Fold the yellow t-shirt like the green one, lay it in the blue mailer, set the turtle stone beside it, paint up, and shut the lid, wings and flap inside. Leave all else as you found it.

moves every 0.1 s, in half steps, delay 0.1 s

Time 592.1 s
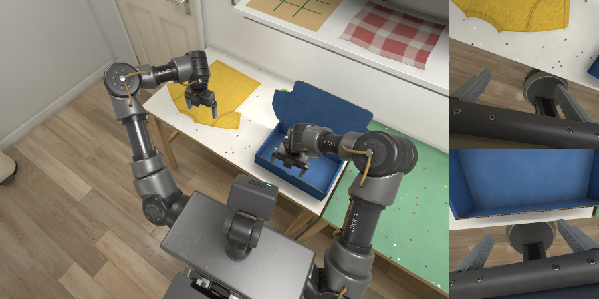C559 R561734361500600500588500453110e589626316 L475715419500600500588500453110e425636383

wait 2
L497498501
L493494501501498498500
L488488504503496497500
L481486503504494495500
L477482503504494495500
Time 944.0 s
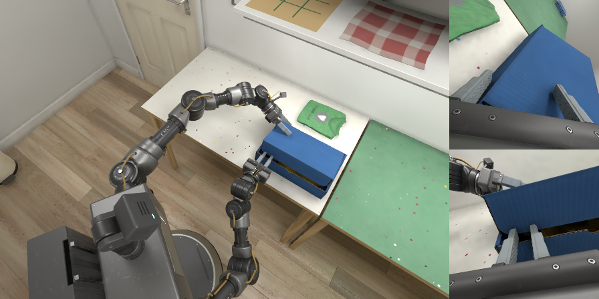C559 R547744383556520580582500443022e516770272 L575745416569548447477444420107e467703418

L498522495
L500522496
hold
L500520496
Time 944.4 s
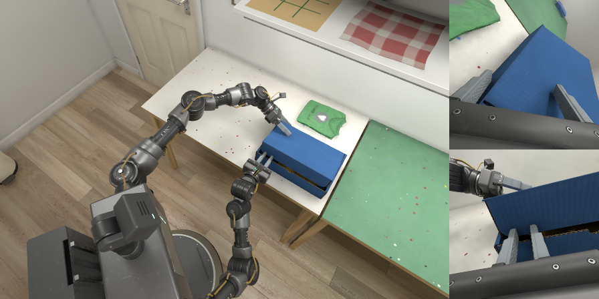C559 R547744383556519581582500443023e516771271 L575745416570548447477444420107e467703418

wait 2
L500520496
hold
L500522496
L500524496
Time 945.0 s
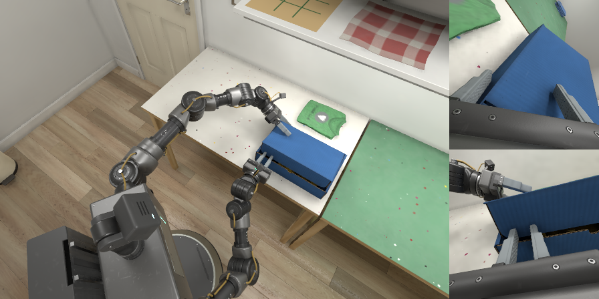C559 R547744383556519581582500443023e516771271 L575746416570548446477444420107e467703418

L498526495
L500526496
L498526495
L500526496
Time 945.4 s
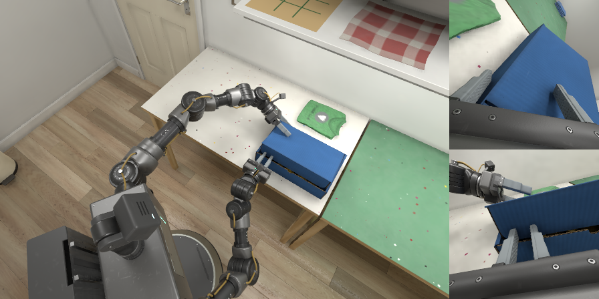C559 R547744383556519581582500443023e516771271 L575746416570548446477444420108e467704418

L500528496
hold
hold
hold
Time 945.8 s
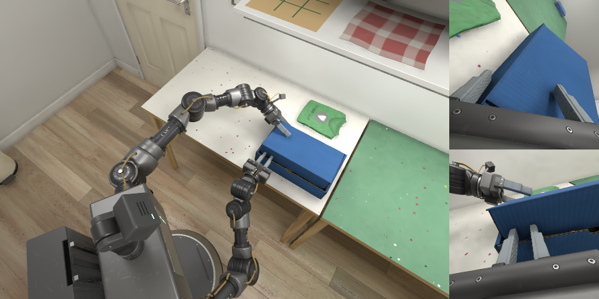C559 R547744382556519581582500443023e516771271 L575747416570547446477444420108e467704418

hold
R501496503
R500496500
R497498497
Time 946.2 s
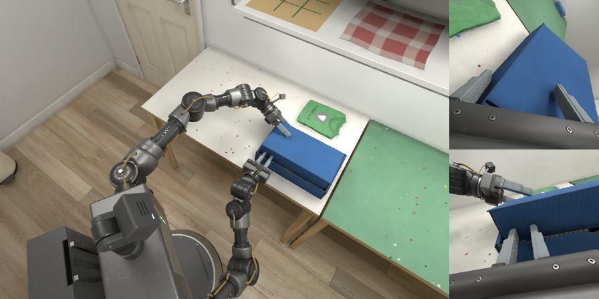C559 R546744382556519581582500443022e516771271 L575747416570548446477444420108e467704418

R498498495 L499524497
R496498494
R496498494 L499522497
R493498491 L499518497
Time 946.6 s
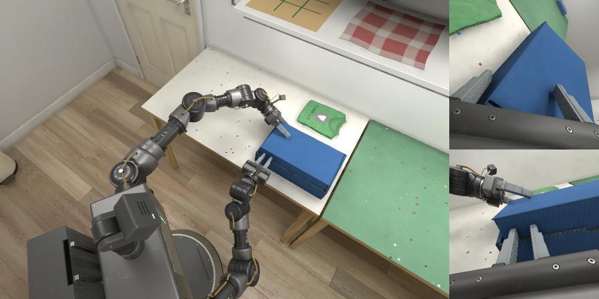C559 R545744380556519581582500443023e517771270 L575749416569549446477444420107e467705418

R492498488 L501514498
R492498488 L501514498
R494498489 L501514498
R494498489 L501514498
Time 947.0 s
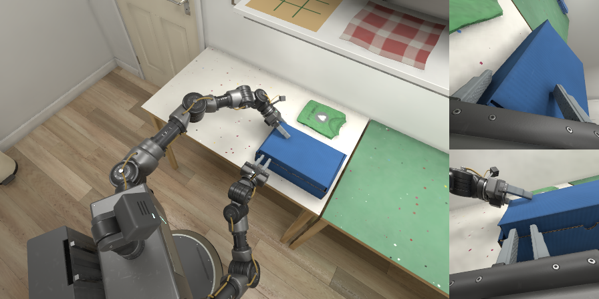C559 R544743378556519581582500443023e517772269 L575750416569549446477444420107e467705418

R492496488 L501516498
R494494489 L500516500
R494492489 L500516500
R493494491 L500514500
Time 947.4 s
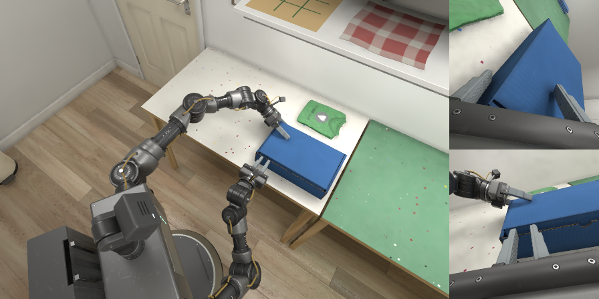C559 R542742376556519581582500443023e518772268 L575751416569549446477445420107e467706418

R492494492 L500514500
R495494491 L500514500
R497494492 L500514500
R499494493 L500514500
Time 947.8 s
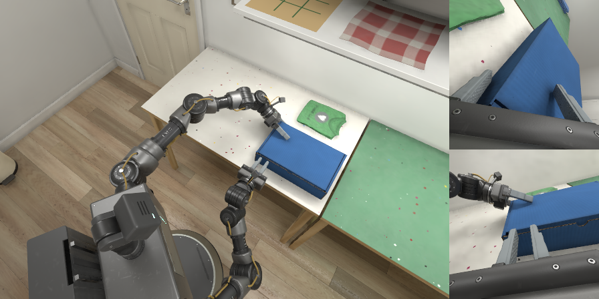C559 R541740374556519581582500443023e519772267 L575752416569549446477445420107e467707418

R498494495
L500512500
hold
hold
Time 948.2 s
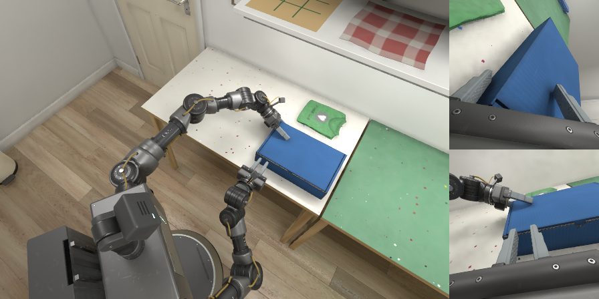C559 R540740373556519581582500443023e519772267 L575753416569549446477445420107e467707418

hold
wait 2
L500512500
hold
L500514500
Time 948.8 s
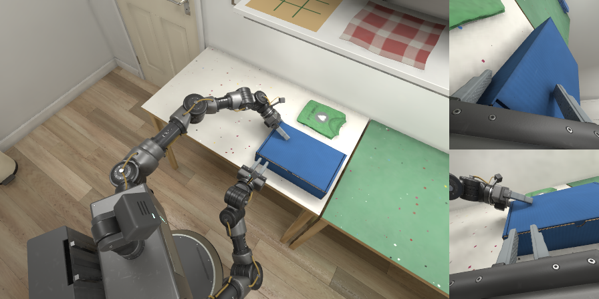C559 R540740373556519581582500443023e519772267 L575753416569549446477445420107e468707418

L500516500
hold
L500516500
hold
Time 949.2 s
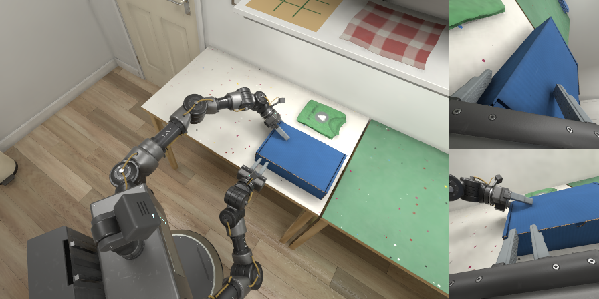C559 R540740373556519581582500443023e519772267 L575753416569548446477444420107e468708418

L500518500
hold
hold
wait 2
L500512500
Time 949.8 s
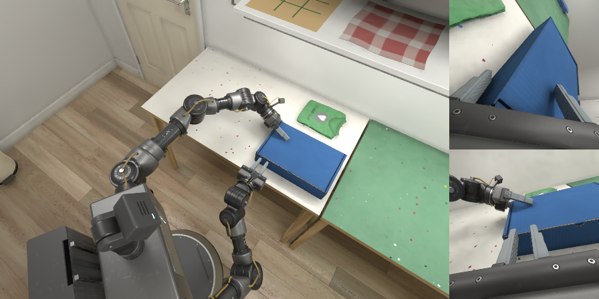C559 R540740373556519581582500443023e519772267 L575754416569548446477444420107e468708418

L502508501
L502504501
L501498503
L503494503
L502488505
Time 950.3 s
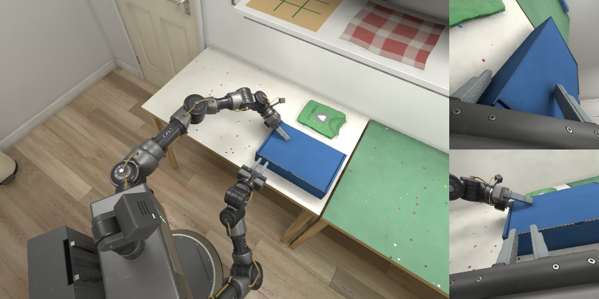C559 R541740373556519581582500443023e519772267 L575753416568549446477444420106e468707418

L500484504
L498484506
L498486506
R500500500 L498486506
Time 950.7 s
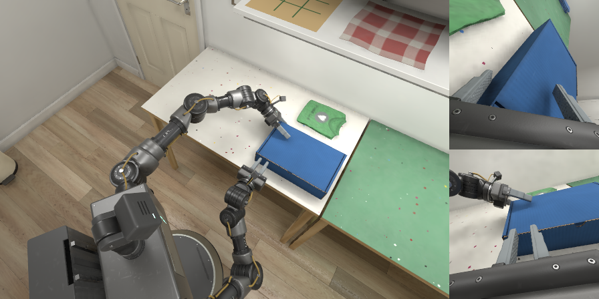C559 R541740373556519581582500443023e519771267 L575750417568550447477445419106e468705418

L497488503
L497492503
L499496502
L500498500
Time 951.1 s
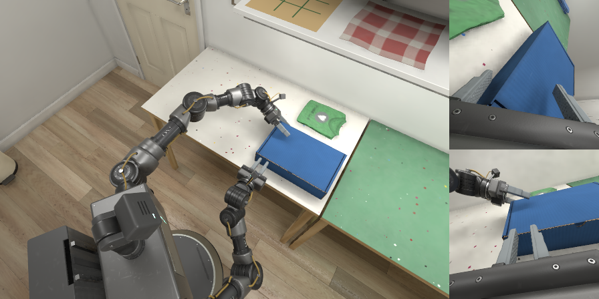C559 R540740373556519581582500443023e519771267 L574748418568550447477445419106e468704418

hold
hold
hold
R500498496500500500504 L498490504
R502496490500500500510 L495480507500500500503
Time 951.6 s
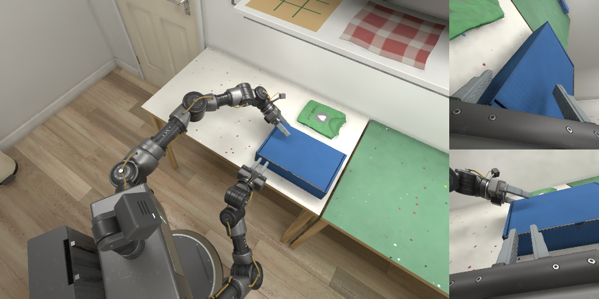C559 R541739373556519581582500443023e519771267 L574747418568550447477445419106e467703418

R504492486 L494474510
R504492484500500500513 L492472510
R504490484 L489470511
R505492483500500500508 L486468512
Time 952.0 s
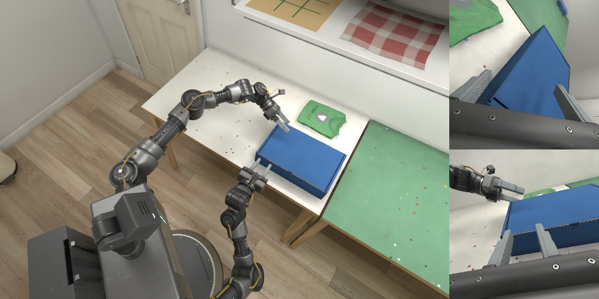C559 R541738370556519581582500443040e520772265 L573742420568550447477445419109e466700419

R503490482 L484468513
R504490480500500500508 L480472511e476474512
R505490478 L478472512e472474515
R505488478500500500510 L474472511e473480513
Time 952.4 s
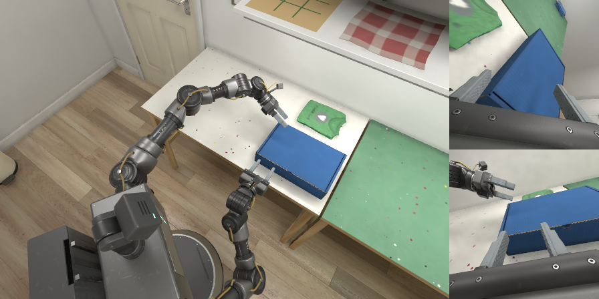C559 R542736366556519581583500444057e522772263 L569736423568550447477445419109e462695421

R505488478 L471472512
R507488479500502500508 L469472511
R506488476 L468474510
R506488476500500500509 L466474510
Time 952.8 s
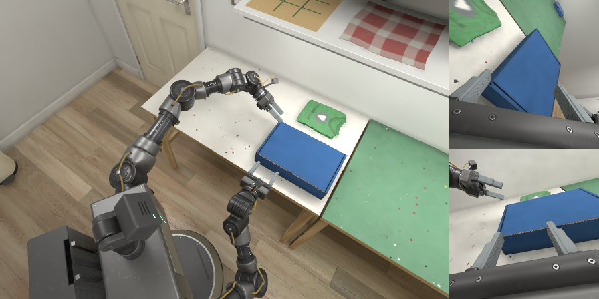C559 R543734361556519581582500443075e524772261 L562730425569550447477445419109e455692424

R505490478 L464478509
R507490479500500500508 L461478510
R507490479 L459480509
R507490479500500500508 L459482509
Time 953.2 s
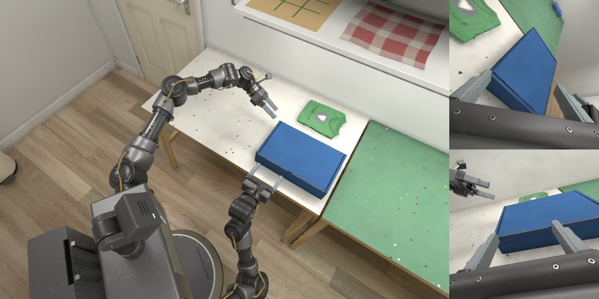C559 R545731357556519581582500443092e524773258 L555726427569550447477445419109e447689427

R504490480 L461484505
R503490482500500500506 L461486505
R504492484 L463490506
R504492484500500500504 L465492505
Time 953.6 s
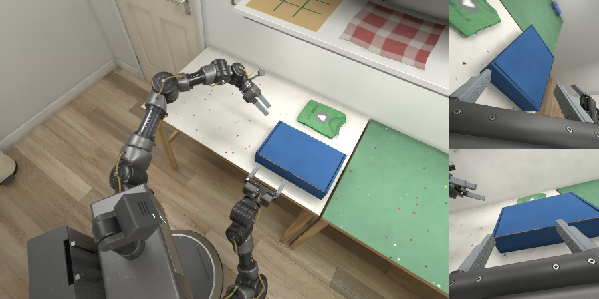C559 R546730353556519581582500443106e523775257 L546723429569550447478445419109e439687429

R504492486 L469494502
R503494488 L471494501
L483498499
hold
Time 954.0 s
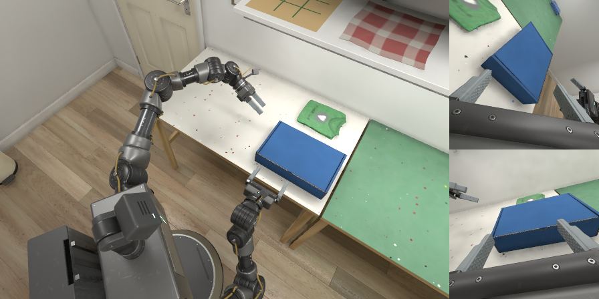C559 R546728351556519581582500443110e521776257 L541722429569550447477445419109e433687430

R503500499 L500500500
hold
hold
hold
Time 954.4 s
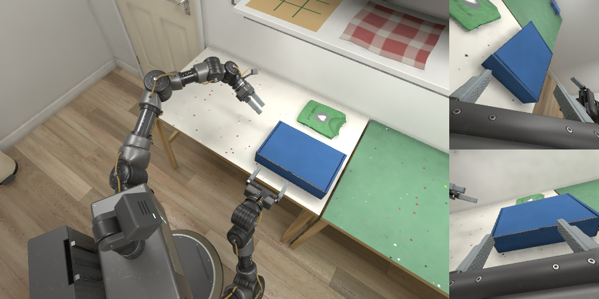C559 R546728351556519581582500443110e521776257 L541722429568550447477445419109e433687430

hold
hold
hold
hold
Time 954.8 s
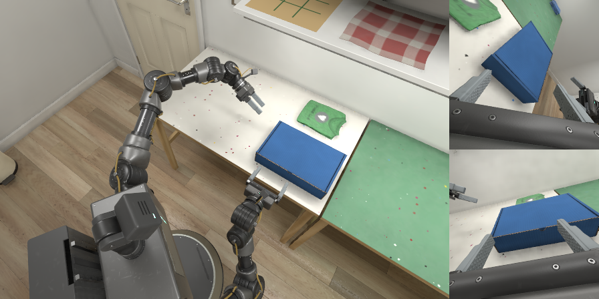C559 R546728351556519581582500443110e521776257 L541722429568550447477445419109e433687430

hold
hold
hold
hold
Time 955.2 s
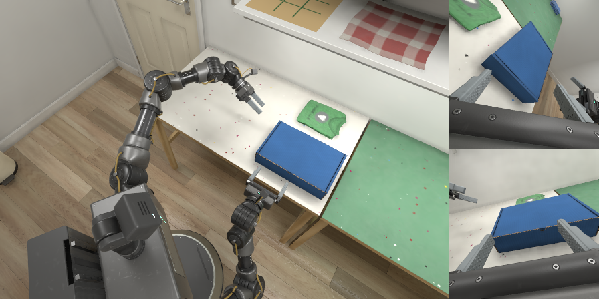C559 R546728351556519581582500443110e521776257 L541722429568550447477445419109e433687430

done
